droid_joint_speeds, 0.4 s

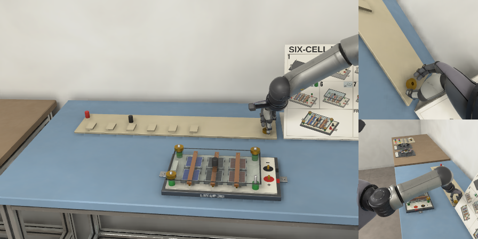R joints 112 42 34 85 66 48 -82, 597 -304 29, 1 -1 -100, 77 -63 2, 33, tips 13 16 104, 20 62 105, 6 62 105, -8 34 55. Torso joints 793. Base. Camera -166 706 694, 68 -57 -45, -66 -75 -5

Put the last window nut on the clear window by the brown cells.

[-0.02, -0.01, 0.00, -0.01, -0.01, -0.01, 0.02, 0.59, 0.000, 0.000, 0.000, 0.000, 0.000, 0.000, 0.000, 0.000, 0.000, 0.000, 0.000, 0.000, 0.000, 0.000, 0.000, 0.000]
